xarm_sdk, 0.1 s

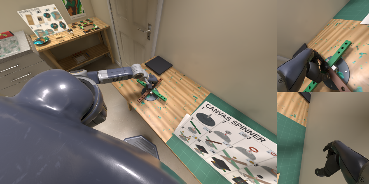R 584 -539 332, 27 -30 -92, 75 66 0, 47, tips 15 5 124, 14 89 125, 6 44 74, -10 40 66, -21 39 59. L 493 191 92, 0 -1 -100, -89 46 0, 28, tips 15 -17 125, 15 -76 125, 6 -43 74, -10 -40 66, -22 -39 59. Base. Head 34 57. Camera 91 38 677, 45 30 -84, 56 -83 0
right.set_servo_cartesian([583.9, -538.6, 332.5, -180.0, 23.6, 131.6])
right.set_gripper_position(413)
right.move_thumb(14.7, 4.6, 124.4)
right.move_index(14.5, 89.0, 125.3)
right.move_middle(6.1, 43.5, 74.1)
right.move_ring(-9.9, 40.0, 65.7)
right.move_little(-21.0, 38.9, 59.5)
left.set_servo_cartesian([492.5, 191.4, 91.9, 180.0, -0.5, -117.1])
left.set_gripper_position(247)
left.move_thumb(15.4, -16.8, 124.7)
left.move_index(15.3, -76.0, 125.3)
left.move_middle(6.1, -43.4, 74.2)
left.move_ring(-9.5, -40.1, 65.6)
left.move_little(-21.5, -39.4, 59.4)
base.move(0.0, 0.0, 0.0)
head.move(34.1, 57.3)

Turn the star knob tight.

right.set_servo_cartesian([583.9, -538.7, 332.3, -180.0, 23.6, 131.6])
right.set_gripper_position(414)
right.move_thumb(14.7, 4.9, 124.4)
right.move_index(14.5, 88.3, 125.3)
right.move_middle(6.1, 43.6, 73.8)
right.move_ring(-10.0, 40.1, 65.2)
right.move_little(-20.9, 39.0, 58.6)
left.set_servo_cartesian([492.9, 191.8, 91.4, 179.9, -0.5, -93.6])
left.set_gripper_position(251)
left.move_thumb(15.4, -16.7, 124.7)
left.move_middle(6.1, -43.4, 74.3)
left.move_ring(-9.6, -40.0, 65.6)
left.move_little(-21.3, -39.4, 58.8)
base.move(0.0, 0.1, 0.0)
